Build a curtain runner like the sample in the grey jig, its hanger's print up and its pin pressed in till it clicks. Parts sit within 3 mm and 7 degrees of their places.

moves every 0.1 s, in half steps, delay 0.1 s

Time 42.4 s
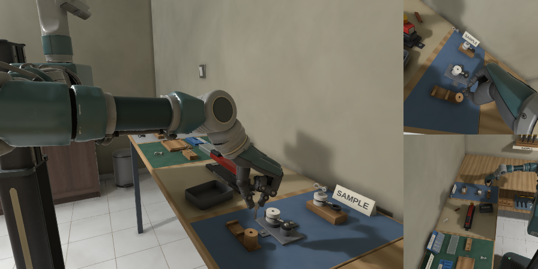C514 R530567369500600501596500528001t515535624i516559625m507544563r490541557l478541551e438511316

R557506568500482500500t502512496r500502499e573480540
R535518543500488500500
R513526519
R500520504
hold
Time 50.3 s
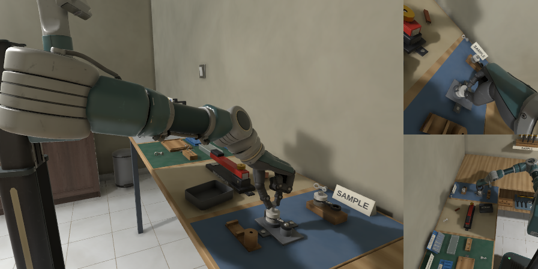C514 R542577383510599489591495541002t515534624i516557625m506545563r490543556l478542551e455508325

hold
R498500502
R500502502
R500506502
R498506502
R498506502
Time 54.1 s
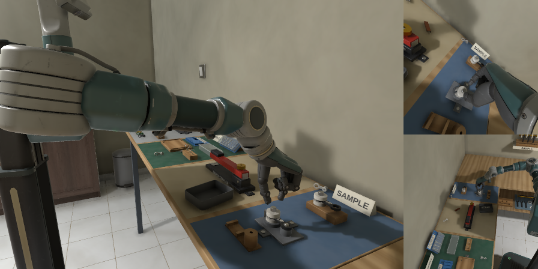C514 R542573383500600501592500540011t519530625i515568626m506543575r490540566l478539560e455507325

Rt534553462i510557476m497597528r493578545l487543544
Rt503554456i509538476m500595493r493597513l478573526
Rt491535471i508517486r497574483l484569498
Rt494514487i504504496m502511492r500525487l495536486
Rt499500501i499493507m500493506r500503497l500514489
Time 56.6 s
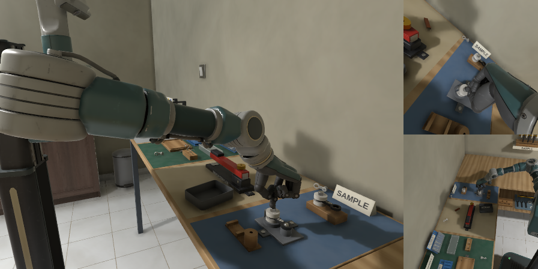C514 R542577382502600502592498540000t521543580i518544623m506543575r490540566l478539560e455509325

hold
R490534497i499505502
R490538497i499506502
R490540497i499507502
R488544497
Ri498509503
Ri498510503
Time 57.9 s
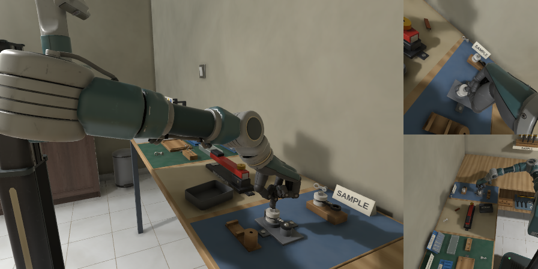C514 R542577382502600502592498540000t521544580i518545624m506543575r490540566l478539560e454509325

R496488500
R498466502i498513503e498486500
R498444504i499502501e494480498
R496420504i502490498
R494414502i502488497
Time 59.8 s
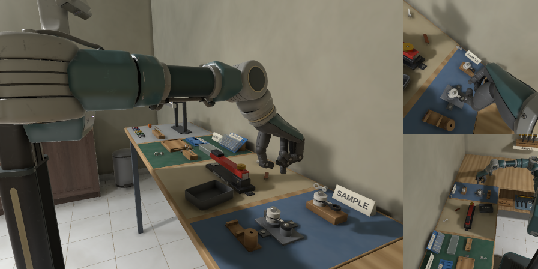C514 R542555382500600501591500540025t518527618i516580629m505555609r489543596l478536579e452504324

Rt499483497i503511497m500527502r500535505l497549504
Rm500509499r501518497l499525493
Rl500509496
Rr500505499
hold
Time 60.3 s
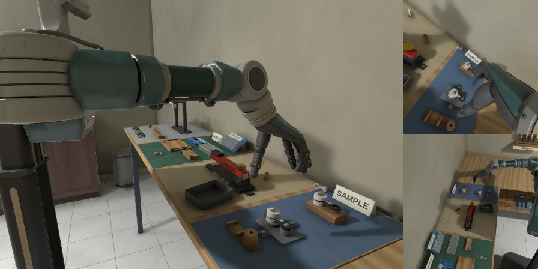C514 R542555382500600501591500540096t515488623i521606624m504606625r488605622l473602603e452504324

hold
hold
hold
hold
hold
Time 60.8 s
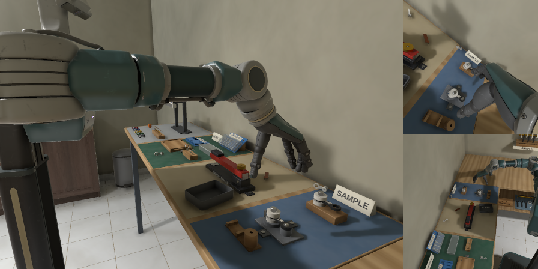C514 R542555382500600501591500540096t515488623i521606624m504606625r487607622l473603603e452504324

hold
hold
hold
hold
hold
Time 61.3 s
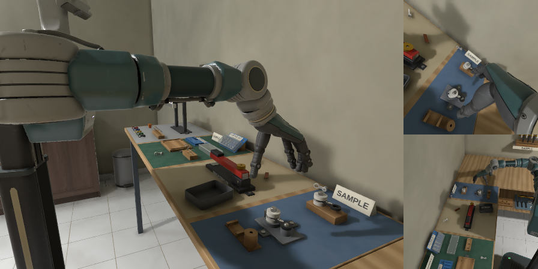C514 R542555382500600501591500540096t515488623i521606624m504606625r487607622l473603603e452504324

done
